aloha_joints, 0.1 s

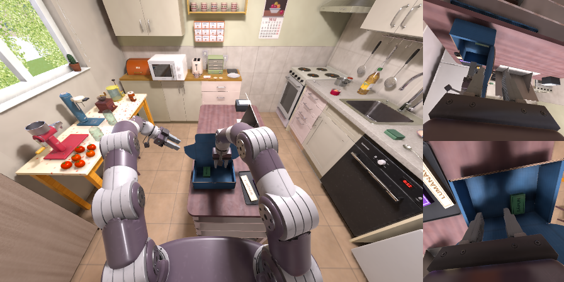R joints -16 33 25 74 1 47 15, 511 -54 999, 1 2 -100, -2 100 1, 45. L joints 17 48 13 56 -134 -80 62, 583 186 1091, 6 -73 -68, 100 8 -1, 40. Torso joints 767. Base. Camera 27 0 1647, 72 0 -69, -1 -100 0
[0.305, 0.844, 0.235, 0.970, -2.333, -1.400, 1.077, 0.43, -0.286, 0.576, 0.430, 1.296, 0.014, 0.820, 0.260, 0.48, 0.767, 0.000, 0.000, 0.000]

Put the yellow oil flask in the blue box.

[0.305, 0.843, 0.235, 0.971, -2.333, -1.398, 1.076, 0.43, -0.184, 0.483, 0.474, 1.398, 0.005, 0.771, 0.146, 0.44, 0.766, 0.000, 0.000, 0.000]
